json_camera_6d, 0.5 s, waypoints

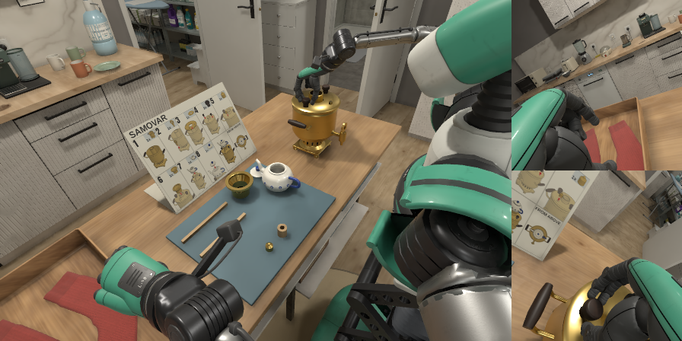R 176 -244 969, 6 76 65, -70 -43 57, 28, tips 14 25 124, 24 68 125, 6 69 125, -10 39 62, -21 40 57. L -190 171 464, -28 43 86, 86 51 3, 32, tips 16 -14 124, 15 -79 126, 6 -44 74, -10 -40 66, -21 -39 60. Base. Camera 699, -6 -76 -65
{"right": {"position": [0.176, -0.244, 0.969], "rotation": [-0.710, 0.492, -0.503, -0.701, -0.431, 0.568], "gripper": 0.028, "thumb": [0.014, 0.025, 0.124], "index": [0.024, 0.068, 0.125], "middle": [0.006, 0.069, 0.125], "ring": [-0.010, 0.039, 0.062], "little": [-0.021, 0.040, 0.057]}, "left": {"position": [-0.190, 0.171, 0.464], "rotation": [0.422, -0.749, 0.511, 0.862, 0.507, 0.030], "gripper": 0.032, "thumb": [0.016, -0.014, 0.124], "index": [0.015, -0.079, 0.126], "middle": [0.006, -0.044, 0.074], "ring": [-0.010, -0.040, 0.066], "little": [-0.021, -0.039, 0.060]}, "base": [0.000, 0.000, 0.000]}

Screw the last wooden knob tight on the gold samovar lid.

{"right": {"position": [0.174, -0.244, 0.971], "rotation": [-0.710, 0.493, -0.503, -0.701, -0.430, 0.568], "gripper": 0.006, "thumb": [0.016, 0.038, 0.122], "index": [0.023, 0.062, 0.124], "middle": [0.006, 0.060, 0.124], "ring": [-0.010, 0.041, 0.064], "little": [-0.021, 0.039, 0.057]}, "left": {"position": [-0.190, 0.171, 0.464], "rotation": [0.422, -0.749, 0.511, 0.862, 0.507, 0.030], "gripper": 0.032, "thumb": [0.016, -0.014, 0.124], "index": [0.015, -0.079, 0.126], "middle": [0.006, -0.044, 0.074], "ring": [-0.010, -0.040, 0.065], "little": [-0.021, -0.039, 0.059]}, "base": [0.000, 0.000, 0.000]}
